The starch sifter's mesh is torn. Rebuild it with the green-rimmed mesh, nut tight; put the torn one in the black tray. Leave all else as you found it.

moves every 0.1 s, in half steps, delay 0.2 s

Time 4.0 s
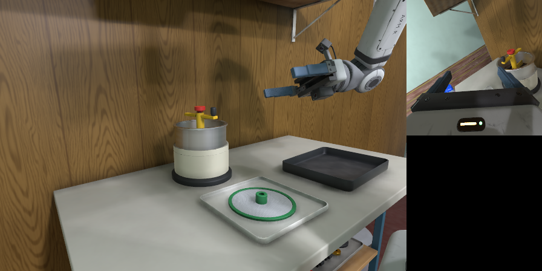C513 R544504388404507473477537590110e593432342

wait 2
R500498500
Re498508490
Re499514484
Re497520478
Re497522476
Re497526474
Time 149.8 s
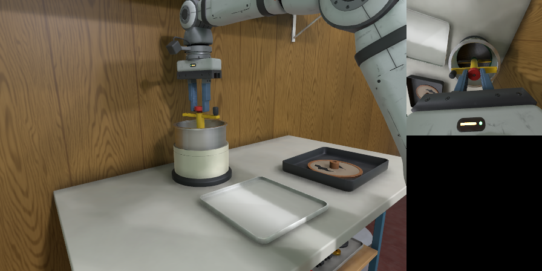C513 R501520412499600500418499557028e561474343

R500500500500508500500
hold
hold
R500500500500504500514
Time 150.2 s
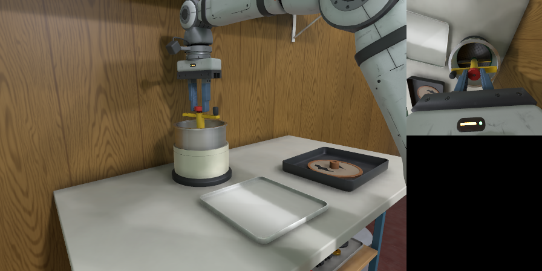C513 R501520412499600500419499559028e561474343

hold
R500500500500502500500
hold
hold
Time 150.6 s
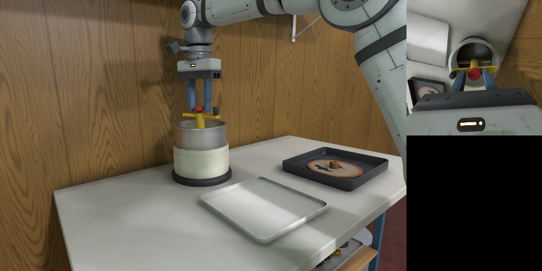C513 R501520413499600500420499560042e561474343

hold
R500476500
R502452498
R510434488504500504500
R523434475510500508500
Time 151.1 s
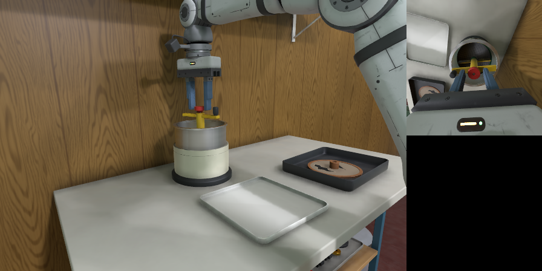C513 R501518413499600500420499560042e561474343

R542438453518500515500
R556452438523500519500
R566470428525500521500
R564486428525500521500
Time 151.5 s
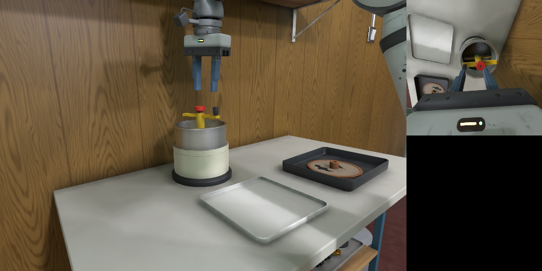C513 R506506406492599508420488559042e567470336

R550504444519500517500
R533514461514500512500
R517514483
hold
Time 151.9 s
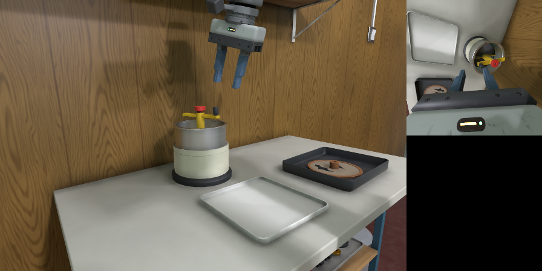C513 R518504393479595524423469556042e588464312

R500500500
hold
hold
hold
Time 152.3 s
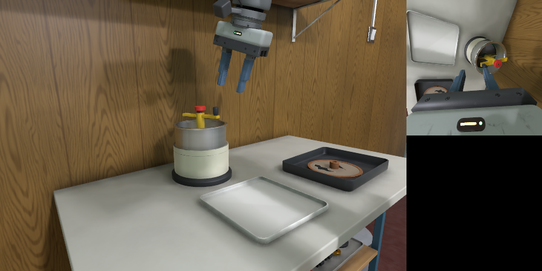C513 R519505392478594525424467556042e591464308

hold
hold
hold
hold
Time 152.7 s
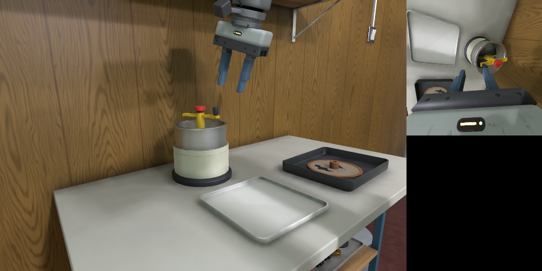C513 R519505392478594525424467556042e591464308

hold
hold
hold
hold
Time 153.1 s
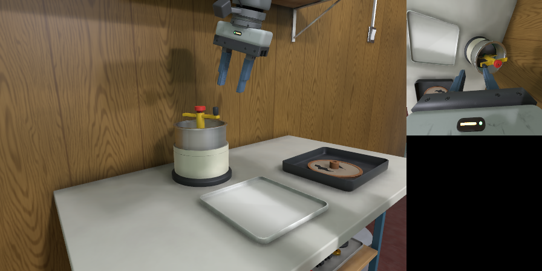C513 R519505392478594525424467556042e591464308

done
